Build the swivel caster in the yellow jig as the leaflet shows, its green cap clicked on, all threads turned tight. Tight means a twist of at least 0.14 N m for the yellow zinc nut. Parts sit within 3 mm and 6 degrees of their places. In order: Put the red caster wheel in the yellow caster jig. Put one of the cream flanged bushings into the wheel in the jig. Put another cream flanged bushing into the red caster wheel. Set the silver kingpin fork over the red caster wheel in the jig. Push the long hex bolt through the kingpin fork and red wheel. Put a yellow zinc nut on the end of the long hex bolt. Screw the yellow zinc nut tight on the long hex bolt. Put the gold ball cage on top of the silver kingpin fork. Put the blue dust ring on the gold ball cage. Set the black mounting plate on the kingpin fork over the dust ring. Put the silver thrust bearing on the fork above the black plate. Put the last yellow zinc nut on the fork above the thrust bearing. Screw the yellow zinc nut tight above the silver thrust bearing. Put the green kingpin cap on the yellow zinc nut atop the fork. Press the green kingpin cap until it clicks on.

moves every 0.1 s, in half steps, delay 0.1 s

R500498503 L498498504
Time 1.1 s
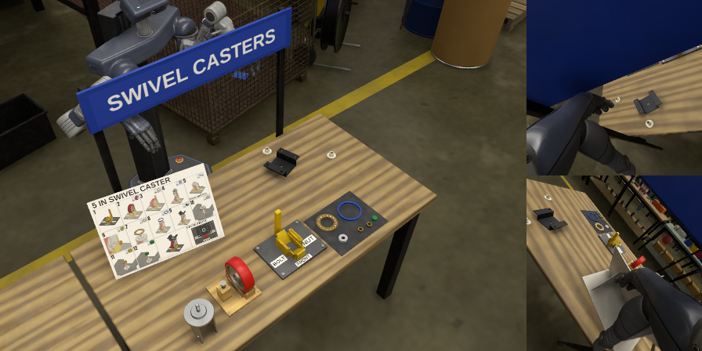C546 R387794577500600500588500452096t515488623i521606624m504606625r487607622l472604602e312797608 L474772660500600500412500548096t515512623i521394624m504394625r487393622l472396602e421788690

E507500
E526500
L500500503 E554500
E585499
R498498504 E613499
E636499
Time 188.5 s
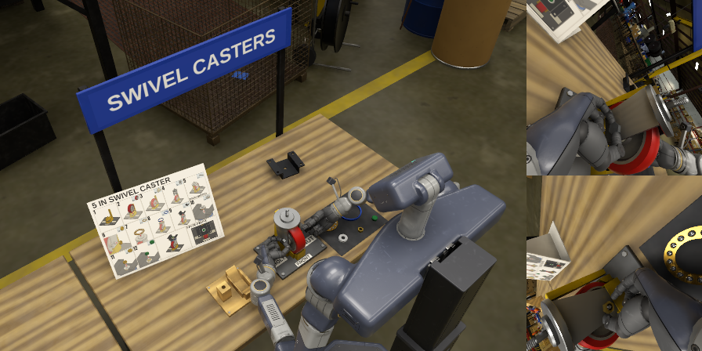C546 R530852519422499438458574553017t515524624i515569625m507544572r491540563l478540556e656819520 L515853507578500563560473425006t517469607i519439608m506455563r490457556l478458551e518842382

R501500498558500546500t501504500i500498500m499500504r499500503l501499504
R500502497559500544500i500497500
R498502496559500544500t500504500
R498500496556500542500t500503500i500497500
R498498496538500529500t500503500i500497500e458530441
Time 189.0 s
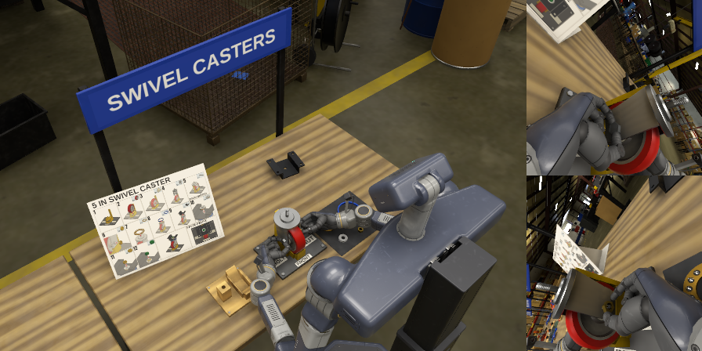C546 R530852519421500438440521577011t515529624i516566625m506544574r490540566l479539560e649842485 L515853507578500563560473425006t517469607i519439608m506455563r490457556l478458551e518842382

R500498497t500503500i500497500e491504496
R501500498485498487500t500499500i500497500e532476555
R503500500458498466500t500498500i500497500
R501500498445500456500i500496500
R501498498442502454500t500501500i499499500e529388663
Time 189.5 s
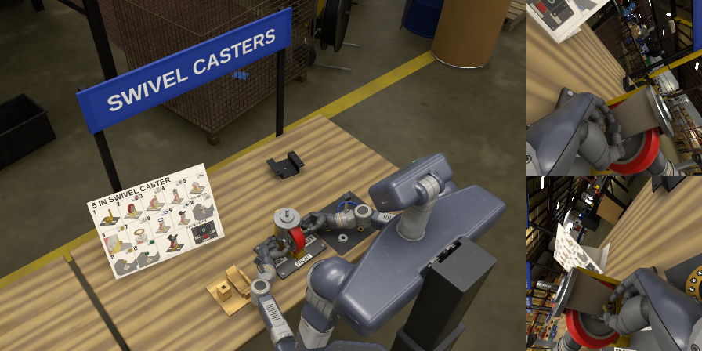C546 R530853519422500437446551567010t515528624i516562625m506544575r490540566l479539560e656832503 L515853507578500563560473425006t517469607i519439608m506455563r490457556l478458551e518842382

R501496498442502454500t500507499i500495499m500500498r500500499l500501499
R500496500440502453500t501512497i501492497m500500497r500500497l501500497e470374636
R500498500430500446500t502513497i502489496
R500500500419500435500m500500497r500500497l501500497
R502498501410502429500t503512497i502489497m500500497r500500497l501500497
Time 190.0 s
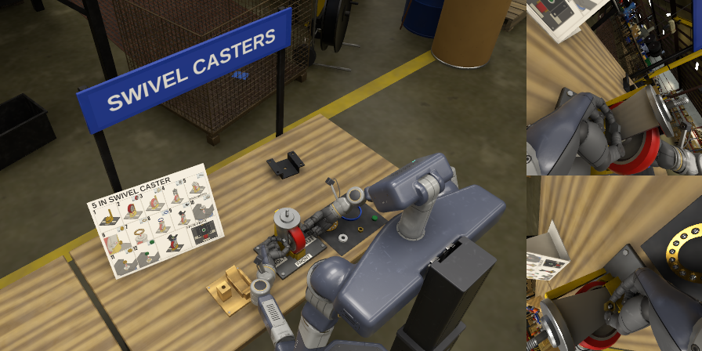C546 R529852519422500437483596522006t514530624i516560624m506544572r490540563l479539557e648800537 L515853507578500563560473425006t517469607i519439608m506455563r490457556l478458551e518842382

R503498500409502428500t503513497i501490497m500500497
R500498500409500428500m500500497r500500497l500500498
R499496502410500429500t504512497l500500498e412534506
R502498501434500448500t502506499i501495499m500500499r500500499l500500499e441552490
R506500499469500478500t500499500i501499500m500500502r500500501l501500501
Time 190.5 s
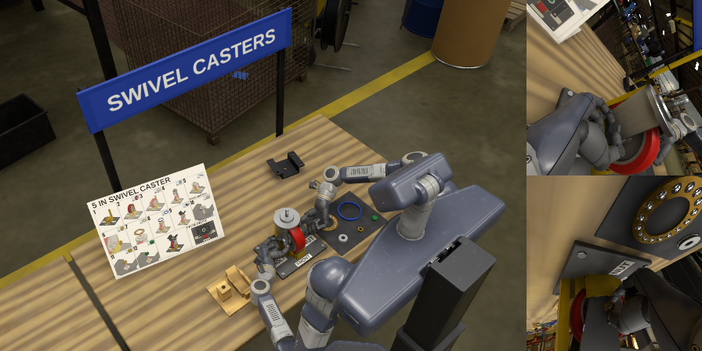C546 R529852519422501438542575449006t513532624i516561625m506544568r490540559l479539554e627801543 L514853507578500563560473425006t518469607i519439608m506455563r490457556l478458551e518842382

R507500500514500515500t500497500i500501500m500500502
R508502503559500549500t500496500i500502500
R508502503585502567500t500496500i500503500e593510475
R504500501591502572500t501495500i500505500m500500501r500500502l500500502e593522463
R501498498590500571500t501497500i499505500m500500502r500501503
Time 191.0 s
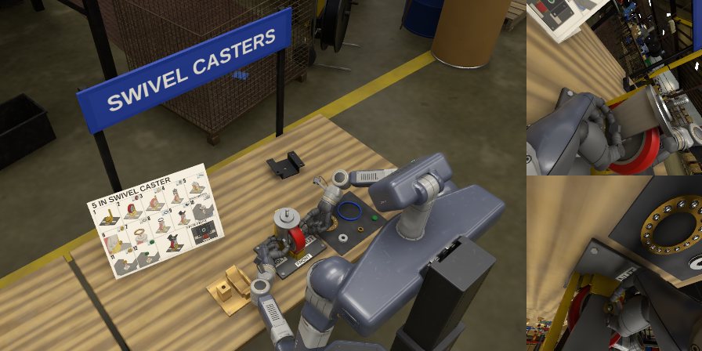C546 R530852519422500438496600505015t513525624i516566625m506544570r490539562l479539556e644804537 L515853507578500563560473425006t517469607i519439608m506455563r490457556l478458551e518842382

R501498498590500571500t502499500m500500502r500501504e574564427
R501498498581500565500m500500502r500500502l500500502
R501498498568500556500m500500502r500500502
R500500500561500548500i500501500l500500502e515592386
R501502498559500544500t500505500i500495500m500499502r500500501l500500502
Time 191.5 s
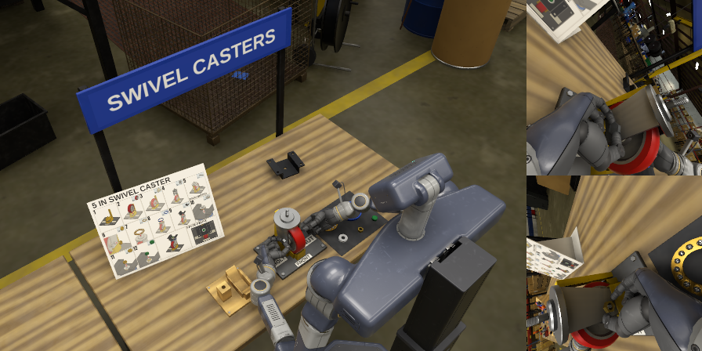C546 R530852519422500438452563560016t515525624i515568626m506544573r490540565l479539558e657827511 L515853507578500563560473425006t517469607i519439608m506455563r490457556l478458551e518842382

R500502497556500545500
R496502495556500545500i500494500m500500501
R496498495549500537500t500504500i500494500
R498498496528500520500t500504500i500494500e474518464
R501500498498500499500t500499500i500494500e516488526
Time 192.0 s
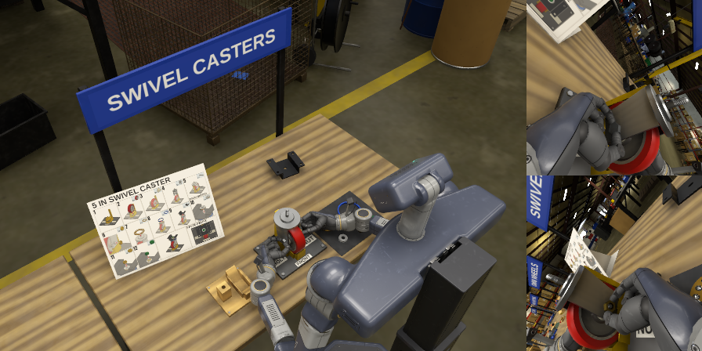C546 R529852519421500438439513578008t515530625i515561626m506544575r490540566l478539560e647843483 L515853507578500563560473425006t517469607i519439608m506455563r490457556l478458551e518842382

R502502497468498475500t501503499i501495498m500500499e549456586
R502500497448498459500t501509498i502491497m500500497r500501498l501500498
R501498498442500454500t501515495i502489495r500500497
R500498500442502454500m500500497l501500497
R500496500440502453500t502514496i501487496m500500497r500500497l501500497e481368651
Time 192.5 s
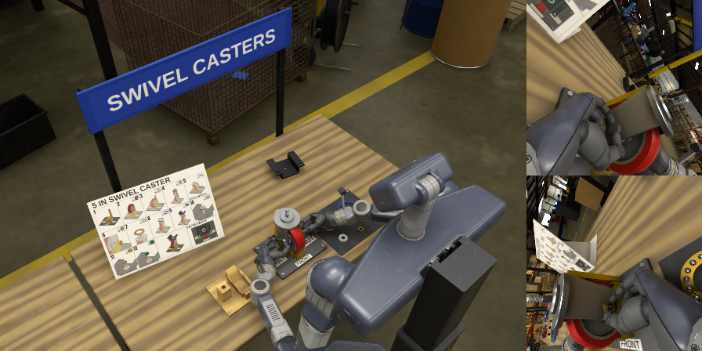C546 R529852518422500437455569556006t514531624i516560625m506544571r490540563l479539557e657821517 L515853507578500563560473425006t517469607i519439608m506455563r490457556l478458551e518842382

R501496498435502449500i502487496m500500497r500500497
R502498501423500439500t503513497m500500497r500500497l501500498
R502500501414500432500m500500497r500500497l500500498
R500498500410502429500
R500496500409500428500m500500497r500501497l500500498
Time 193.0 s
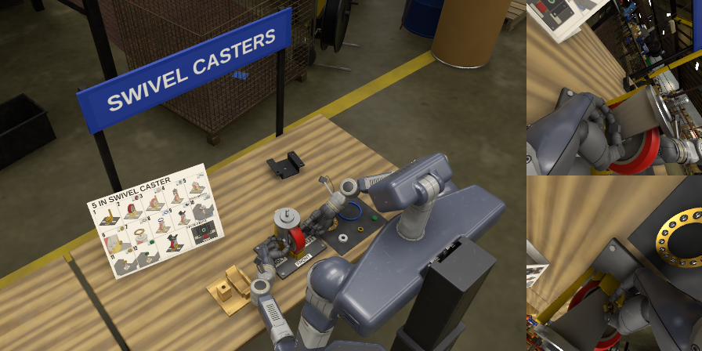C546 R529852518421500438504600495006t513531624i516559626m506544567r491540559l479539554e641795542 L514853507578500563560473425006t517469607i519439608m506455563r490457556l478458551e518842382

R499496502409500428500e414526510
R500496500419500438500t503509498i501492497r500500499e430556492
R503500500454500465500t501501500i500497500m500500501r500499501l500500501
R504500501496500499500t500498500i500501500m500500502e504528488
R508502503543500536500t500497500i500501500r500500501e558526480
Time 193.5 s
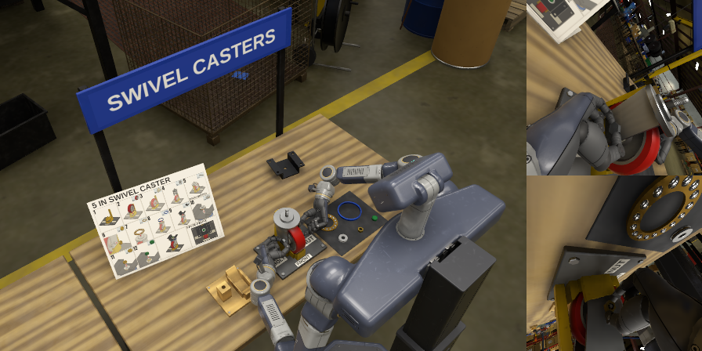C546 R529852519422500437542575448008t513530624i516562626m506544566r491540559l479539553e628802542 L514853507578500563560473425006t517469607i519439608m506455563r490457556l478458551e518842382

R508502503577502561500t500496500i500502499e590520473
R506500502588500572500t500495500i499506499m500500501r500500501l500500501e594522464
R503500500590500573500t501495500i499508499m500500502r499500503l500500502
R501500498590500571500t501498500i499506500r499500504
R501498498586502568500t502500500i500502500m500500502l500500502e563560422
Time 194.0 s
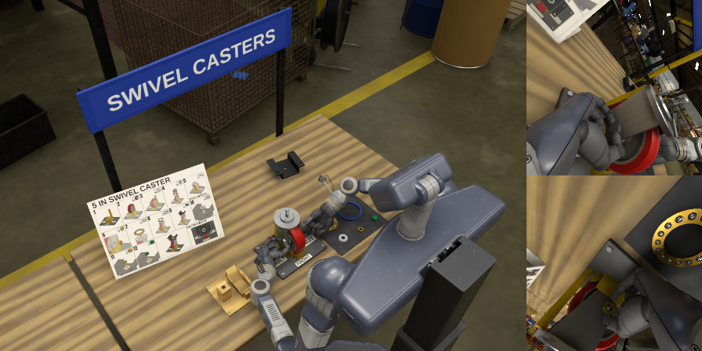C546 R530852519422500437481595523018t514524624i515569625m507544569r490540561l478539555e651813529 L515853507578500563560473425006t517469607i519439608m506455563r490457556l478458551e518842382

R500498500573502559500m500500502r500500502
R500500500563500549500m500500502r500500502l500500502
R501500498559500544500m500500502r500500502
R500502497558500543500m500500502r500500502l501500502
R496502495556500545500m500500502r500500502l501500502
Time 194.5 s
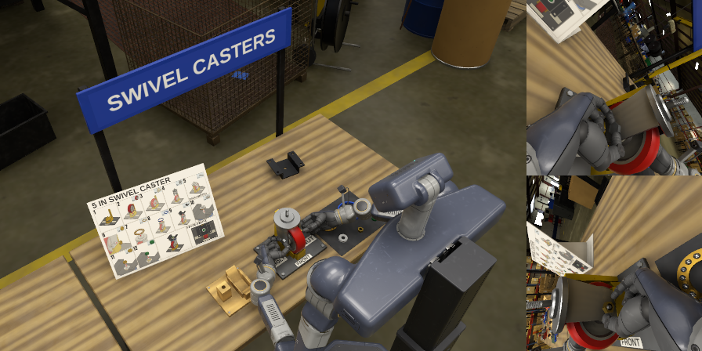C546 R530852519422500438445545570017t515525624i515569625m507544571r490540565l478539558e655835498 L515853507578500563560473425006t517469607i519439608m506455563r490457556l478458551e518842382

R496500495555500544500m500500502
R498496496538500529500
Rm500500502
hold
hold
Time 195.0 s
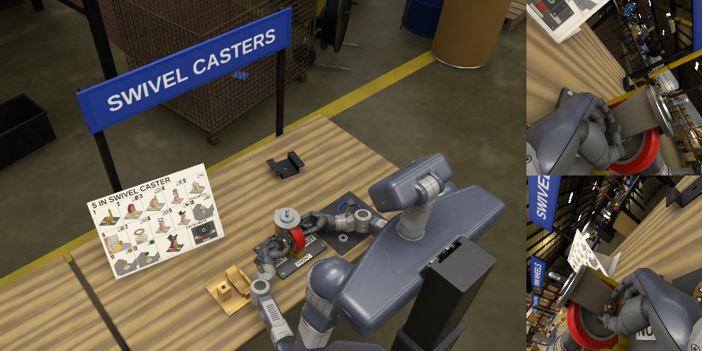C546 R529852519421500438439513578017t515525624i515569625m507544574r490540566l479539559e646843482 L515853507578500563560473425006t517469607i519439608m506455563r490457556l478458551e518842382

Rt500503500i500498500
Rt500505500i500496500
hold
Rt500504500i500496500
Rt500504500i500496500
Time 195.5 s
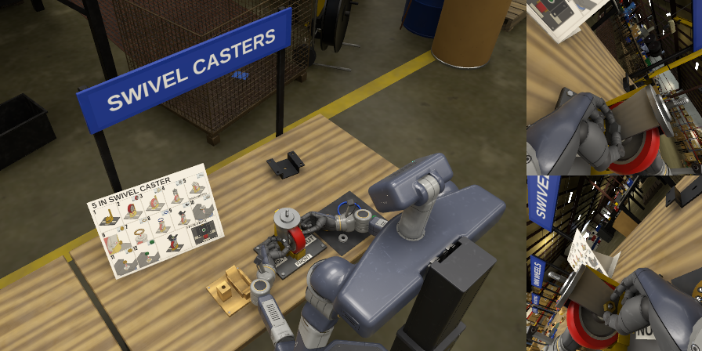C546 R529852519422500438438513578010t515529624i515565625m507544574r490540566l479539559e646843482 L515853507578500563560473425006t517469607i519439608m506455563r490457556l478458551e518842382

Rt500504500i500496500
Rt500499500i500496500
Ri500495500
Rt500505499i500497499m500500499
Rt501512497i501494497m500500497r500501498l500501498
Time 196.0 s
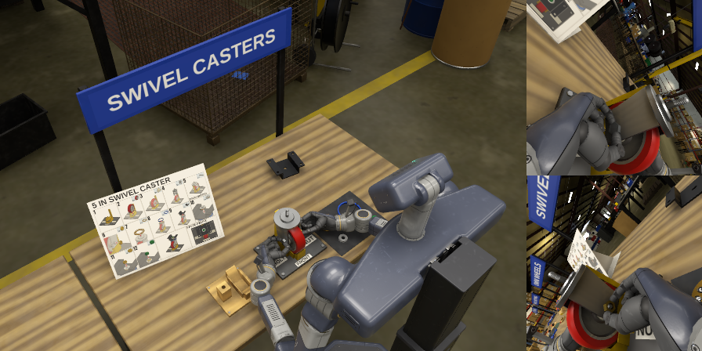C546 R529852519422500438439513578008t515529625i515561626m507544574r490540566l479539559e646843482 L515853507578500563560473425006t517469607i519439608m506455563r490457556l478458551e518842382

R501500498498500499500t502517495i502490496r500500497l501500497e506496512
R501500498478500482500t501514496m500500497e540470565
R503500500457498464500i502489497m500500497r500500497l501500497
R503500500447498457500m500500497r500500497e550412651
R500500500444500455500m500500497l500500498
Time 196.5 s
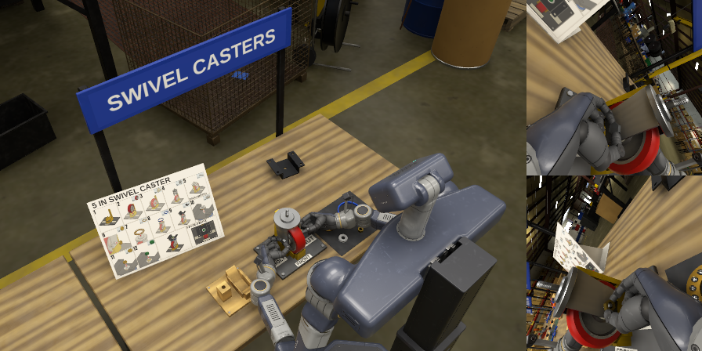C546 R529852518423500437446552566006t515532624i516561625m507544569r490540561l479539555e656831504 L515853507578500563560473425006t517469607i519439608m506455563r490457556l478458551e518842382

R500498500441502451500m500500497r500500497l500500498
R501498498440502450500
R501500498429502445500m500500497r500501497l500501498
R500500500417502434500
R500500500412500428500t503513496m500500497r500501498l500501498
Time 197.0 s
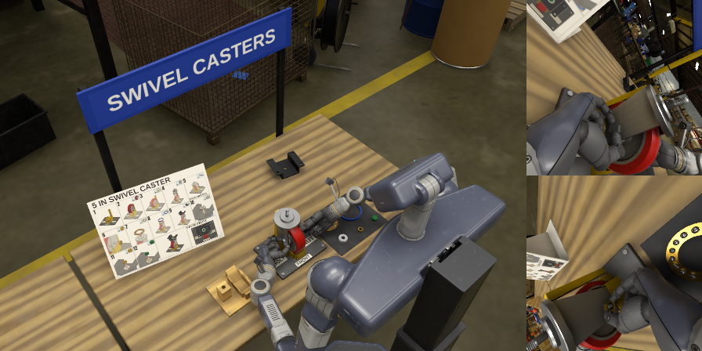C546 R529852518422500437484597520006t514531624i516560625m507544565r490540558l479540553e647801537 L515853507578500563560473425006t517469607i519439608m506455563r490457556l478458551e518842382

R500500500410500427500
R500498500409502428500
R500496500410502429500t504512496i501492497m500501499r500501499l500501499e417538503
R501498498435500449500t501505499i500496499e445554488
R504500501t500498501i500499500m500500501r500500501l500500501
